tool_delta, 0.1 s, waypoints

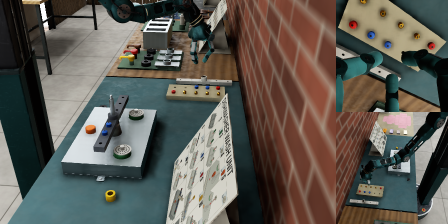R 132 531 1418, 0 100 -1, -100 0 7, 30, tips 0 -23 152, 20 12 153, -20 12 152. Base. Camera 1504, 0 49 87, 100 0 0

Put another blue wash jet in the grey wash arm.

R483503500500499496499t500500500i500500500m500500500 B500500500
